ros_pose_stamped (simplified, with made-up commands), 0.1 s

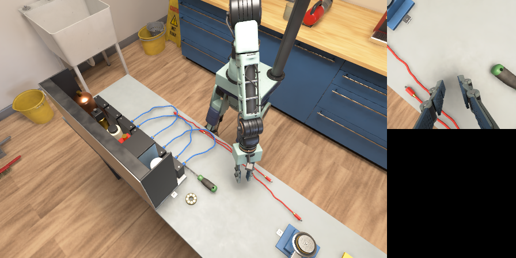R 426 308 87, 15 19 -97, 79 -61 0, 32. Base. Camera 831 409 976, -42 -39 -82, -66 75 -2
pose: {position: {x: 0.4259, y: 0.3079, z: 0.0874}, orientation: {x: -0.890, y: -0.438, z: -0.110, w: 0.054}}
gripper: {position: 0.0318}
base: {forward: 0.0000, left: 0.0000, turn_left: 0.000}

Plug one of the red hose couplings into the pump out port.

pose: {position: {x: 0.4183, y: 0.3628, z: 0.0823}, orientation: {x: -0.866, y: -0.484, z: -0.110, w: 0.063}}
